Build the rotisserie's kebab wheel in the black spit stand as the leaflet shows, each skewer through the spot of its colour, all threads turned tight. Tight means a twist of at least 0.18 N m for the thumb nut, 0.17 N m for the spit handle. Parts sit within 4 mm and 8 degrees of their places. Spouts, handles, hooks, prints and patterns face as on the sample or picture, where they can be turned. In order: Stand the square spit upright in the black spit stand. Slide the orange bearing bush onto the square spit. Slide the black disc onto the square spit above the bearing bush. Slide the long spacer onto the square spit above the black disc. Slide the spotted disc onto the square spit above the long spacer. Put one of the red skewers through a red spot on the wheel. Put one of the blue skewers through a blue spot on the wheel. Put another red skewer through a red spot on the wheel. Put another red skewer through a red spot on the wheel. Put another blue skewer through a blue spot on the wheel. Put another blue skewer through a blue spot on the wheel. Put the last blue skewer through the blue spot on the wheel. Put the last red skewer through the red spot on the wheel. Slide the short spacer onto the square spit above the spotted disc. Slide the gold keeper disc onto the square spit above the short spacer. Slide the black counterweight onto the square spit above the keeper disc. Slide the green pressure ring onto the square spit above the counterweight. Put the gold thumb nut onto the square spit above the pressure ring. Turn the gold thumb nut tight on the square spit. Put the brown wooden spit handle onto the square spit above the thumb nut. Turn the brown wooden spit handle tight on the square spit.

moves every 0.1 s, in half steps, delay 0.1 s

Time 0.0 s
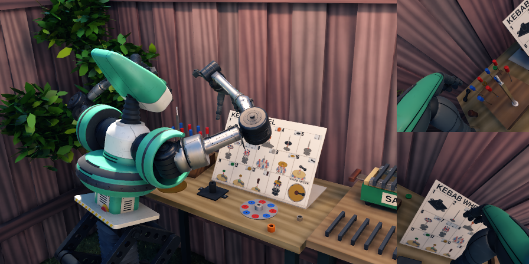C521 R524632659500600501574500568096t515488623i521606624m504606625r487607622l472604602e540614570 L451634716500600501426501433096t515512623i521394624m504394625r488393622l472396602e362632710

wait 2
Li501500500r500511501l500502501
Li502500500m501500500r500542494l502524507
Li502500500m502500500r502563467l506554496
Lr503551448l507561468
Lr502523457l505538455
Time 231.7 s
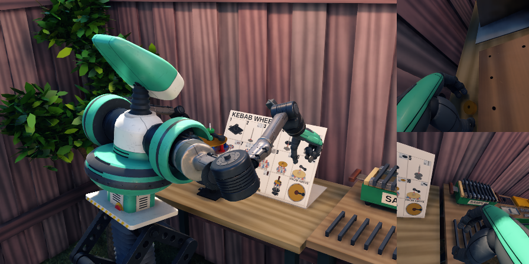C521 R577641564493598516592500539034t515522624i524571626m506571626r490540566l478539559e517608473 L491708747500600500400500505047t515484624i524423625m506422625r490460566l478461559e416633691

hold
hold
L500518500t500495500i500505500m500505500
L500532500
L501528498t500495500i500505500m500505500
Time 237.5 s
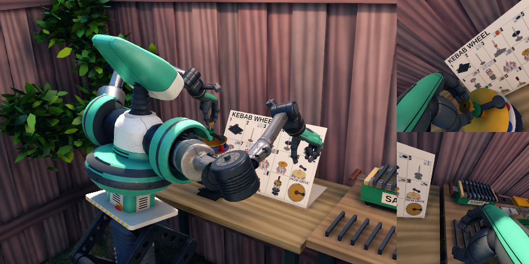C521 R577641564493598516592500539034t515522624i524571626m506571626r490540566l478539559e517608473 L505636648499600503446502416021t515472624i524437625m506436626r490458556l478458551e422574674

L500514500
L500528500
L498530499
L498520499
L500510500t500487497m501507497r500499500
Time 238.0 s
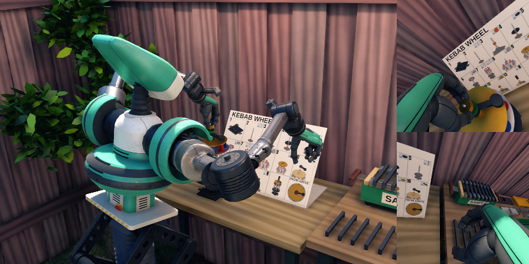C521 R577641564493598516592500539034t515522624i524571626m506571626r490540566l478539559e517608473 L505641648499600503446502416021t515472624i524437625m506436626r490458556l478458551e424575675

L500504500
hold
hold
L500500500496514499500t501485496m499508497e480504507
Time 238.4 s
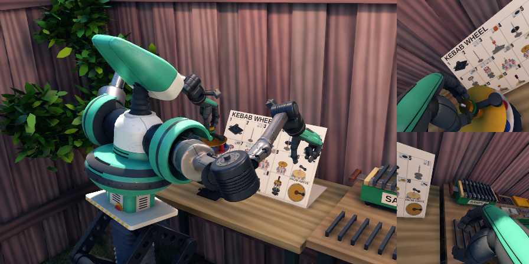C521 R577641564493598516592500539034t515522624i524571626m506571626r490540566l478539559e517608473 L505641648499600503446502416021t515473624i524437625m507436625r490457556l478458551e424575675

L497500501494534498500t501483495i499507498m499508496
L497500501496562499500
L497500501498584499500e430552542
L497500501498596499500t501483495m500509497
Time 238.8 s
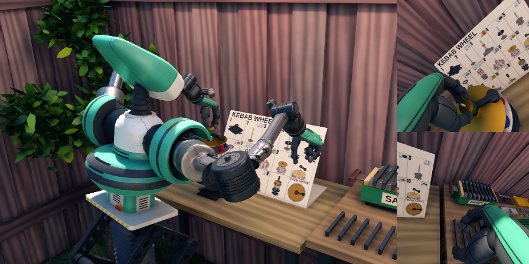C521 R577641564493598516592500539034t515522624i524571626m506571626r490540566l478539559e517608473 L505642648500600500422500437020t515472624i524437625m506436625r490457556l478458551e413582681

L498500499500600500500
L500500500500602500500e455562528
L502500501498602499500
L501500503498600499500
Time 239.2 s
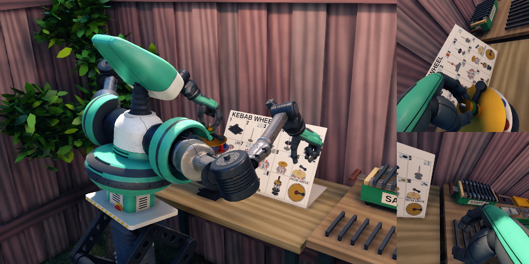C521 R577641564493598516592500539034t515522624i524571626m506571626r490540566l478539559e517608473 L504641647499600501400499503020t515472624i524437625m507436625r490457556l478458551e404594687

L499500502498600499500e517546517
L500502500498600499500
L500500500498602499500e552528509
L500500500500602500500
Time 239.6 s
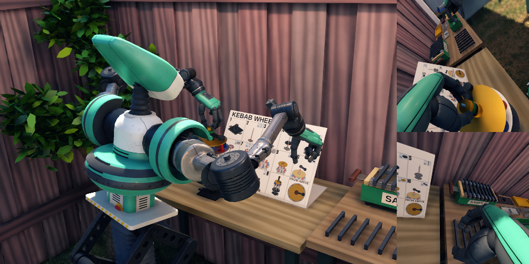C521 R577641564493598516592500539034t515522624i524571626m506571626r490540566l478539559e517608473 L504641648500600501426500567020t515472624i524437625m507436625r490457556l478458551e411602690

L500502500500600500500
L501500498497590501500e579516494
L501500498499574502500
L501500498499544502500
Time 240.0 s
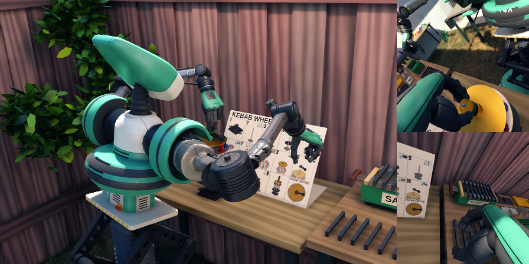C521 R577641564493598516592500539034t515522624i524571626m506571626r490540566l478539559e517608473 L504641648501600500484500599021t515472624i524437625m507436625r490457556l478458551e425606690

L498500499499518502500t502483495
L498500499
hold
L500500500500498500500t501487496i499506498m499507497
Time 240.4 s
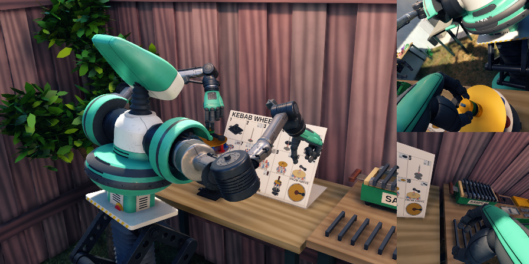C521 R577641564493598516592500539034t515522624i524571626m506571626r490540566l478539559e517608473 L504641648500600500497500600020t515472624i524437625m507436625r490457556l478458551e428606689

L500500500500492500500t500496499i499502499m500502499
L500500500502480501500t500501500i500499500m500499500
L500500500502446501500t500501500i500498500e452490507
L500500500500410500500t501501500i500498500m500498500
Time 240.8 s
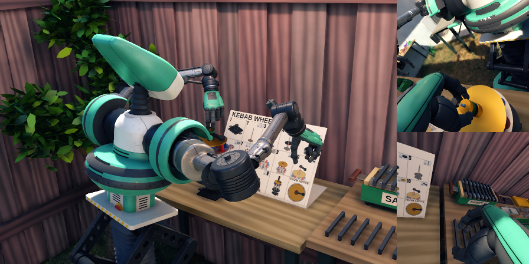C521 R577641564493598516592500539034t515522624i524571626m506571626r490540566l478539559e517608473 L504641648500600500486499599023t515474624i524436625m507435625r490457556l478458551e423605690

L497500501500392500500t501502500i500497500m500498500e409478503
L498498499500390500500t501505500i500493500m500494500r500501501l500501501
L500498500501394498500t500504500i500493500m500494500r500500503l501503503
L503498499501398498500i500496500m500496500r500502506l500501504e455458485
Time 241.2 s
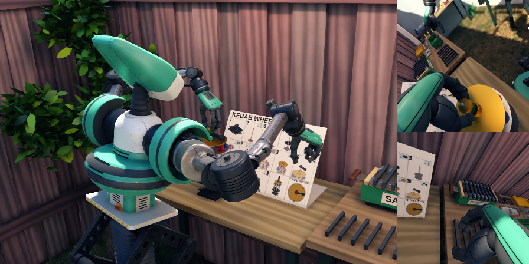C521 R577641564493598516592500539034t515522624i524571626m506571626r490540566l478539559e517608473 L504642648499600500422499563032t516477624i524431625m507430625r490457556l478458551e407600690

L501498498499400497500t499500500r500501503l501502504
L501498498498400499500m499501500r500503504l501501505
L501498498500396500500r500502504e518438475
L502498501502392501500l500500503
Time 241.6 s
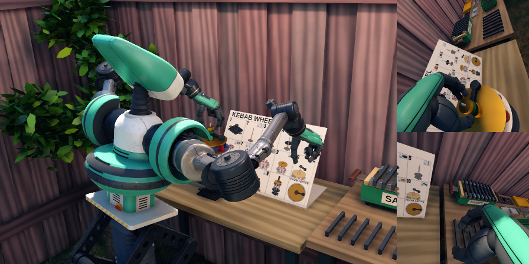C521 R577641564493598516592500539034t515522624i524571626m506571626r490540566l478539559e517608473 L504642648500600499400500497035t515478624i524428625m506428625r490460562l479461557e405590686

L502498501502388501500e565424459
L502500501500388500500r500499502l500500501
L500500500502388501500e593432442
L500500500501388503500
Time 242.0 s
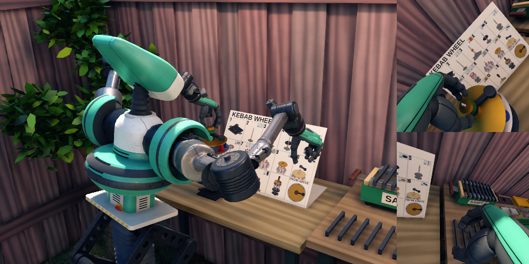C521 R577641564493598516592500539034t515522624i524571626m506571626r490540566l478539559e517608473 L505642648501600499431500427035t515478624i524428625m506429625r490460565l479461559e420576676

L500498500501388503500e596458434
L498500499499388502500
L498500499501388503500
L498500499499388502500e576498452
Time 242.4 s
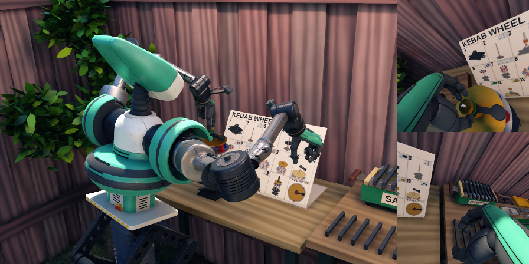C521 R577641564493598516592500539034t515522624i524571626m506571626r490540566l478539559e517608473 L504641649501600500504500400035t515478624i524428625m506429625r490460566l479461559e438570665

L499500497499388502500
L499498497499388502500
L498500499499398502500e542512475
L500500500499412502500e527478442
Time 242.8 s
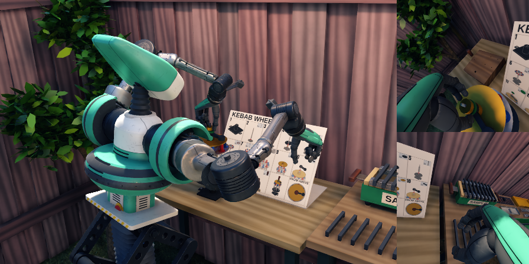C521 R577641564493598516592500539034t515522624i524571626m506571626r490540566l478539559e517608473 L504641648500600501575500434035t515478624i524428625m506429625r490460566l479461559e449572658

L500500500500440500500e514464430
L501496498501472498500
hold
hold
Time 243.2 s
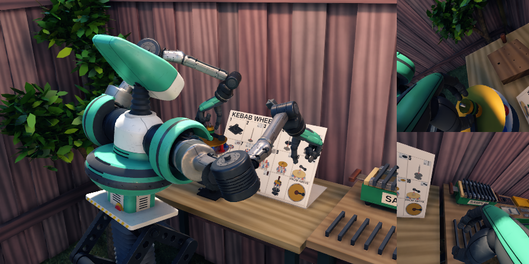C521 R577641564493598516592500539034t515522624i524571626m506571626r490540566l478539559e517608473 L504641648500600501594500465035t515478624i524428625m506429625r490460566l479461559e451567649

hold
hold
L498498499500504500500t500497500i500503500m500503500
L498498499500508500500t500495500i500504500m500505500
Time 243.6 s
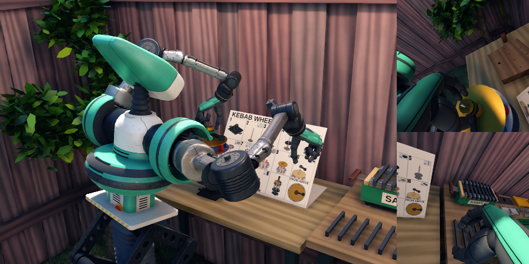C521 R577641564493598516592500539034t515522624i524571626m506571626r490540566l478539559e517608473 L504641649500600501593500464034t515478624i524428625m506429625r490460566l479461559e451567650

L500498500500518500500i500504500m500505500
L500500500500532500500t500496500i500504500m500505500
L500500500500562500500t500496500i500504500m500505500
L500500500500590500500t500501500i500504500m500501500e466492526
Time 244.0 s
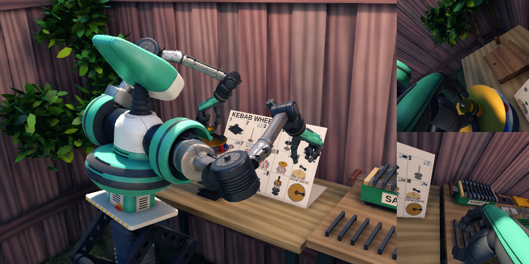C521 R577641564493598516592500539034t515522624i524571626m506571626r490540566l478539559e517608473 L504641649500600501585500448024t515473624i524434625m506434626r490460566l479461559e448566650

L500500500500606500500i500504501
L499500502500608500500i499505500e448508557
L500500500500608500500t500492498i499501499m500504498r500500499
L500500500500608500500t500484497i499503498m500507498r500500497l500499498
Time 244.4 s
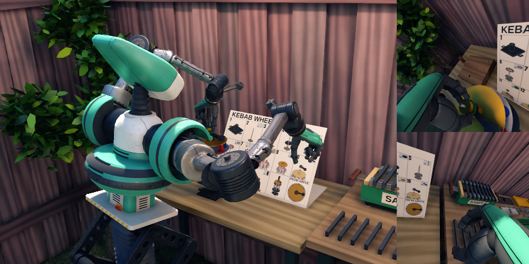C521 R577641564493598516592500539034t515522624i524571626m506571626r490540566l478539559e517608473 L504641649500600500527500404024t516475625i524437626m506435625r490460566l479461559e438567661

L498500499500608500500t501480495i499505498m500509497l501500497
L498500499501608498500i499507498r500500497l501499497e414524561
L498500499501608498500i499508497m500510496r500500497l501499498
L497500501500608500500r500500497l500500498e408550561
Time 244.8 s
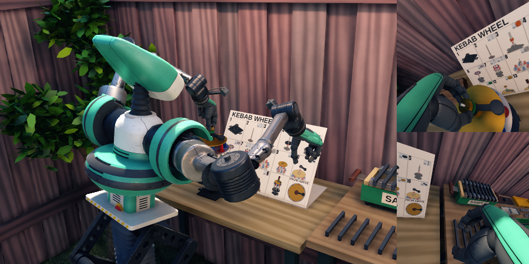C521 R577641564493598516592500539034t515522624i524571626m506571626r490540566l478539559e517608473 L505642648500600501451500413021t516471624i524436625m506435625r490460563l479460556e421572673

L499500502498608499500i499508498r500500497l500500498
L499500502498606499500
L499500502498602499500t500483495i499507498r500499497l500499498e439572541
L499500502500600500500
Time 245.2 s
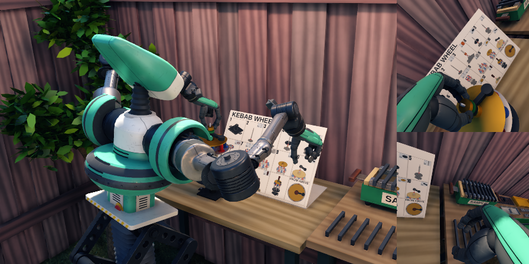C521 R577641564493598516592500539034t515522624i524571626m506571626r490540566l478539559e517608473 L504642648500600500404500472020t516472624i524437625m506436625r491460559l479460554e406586684

L501500503498598499500
L501500503497598501500r499499498l500499498e509582533
L501500503497600501500
L499500502497604501500
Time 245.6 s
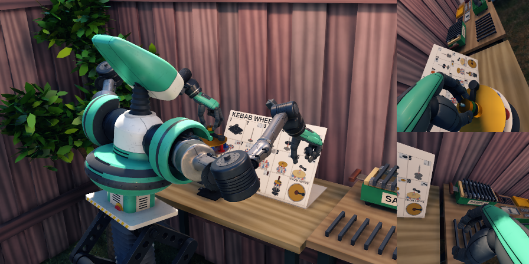C521 R577641564493598516592500539034t515522624i524571626m506571626r490540566l478539559e517608473 L504642648500600501409499541020t516472624i524437625m506436625r490458557l478459552e406600690

L500500500497608501500r500498499
L501500498497610501500
L501500498497602503500e585518496
L501500498497588503500
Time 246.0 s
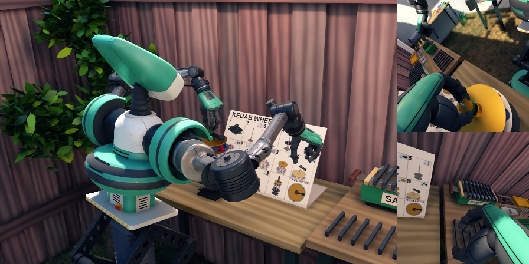C521 R577641564493598516592500539034t515522624i524571626m506571626r490540566l478539559e517608473 L504642648501600502462499593020t516472624i524437625m506436625r490457556l478458551e420607691

L501500498497560503500
L501500498497530501500
L498500499499508502500
hold
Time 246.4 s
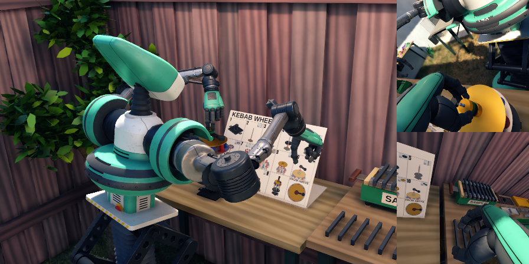C521 R577641564493598516592500539034t515522624i524571626m506571626r490540566l478539559e517608473 L504642648501600500497500600020t516472624i524437625m506436625r490457556l478458551e428608690

hold
L503498499499492502500t499487497i499505499m499508498
L503498499500480500500t500496499i500502499m500503499e484494502
L500500500500446500500t500501500i500499500m500499500
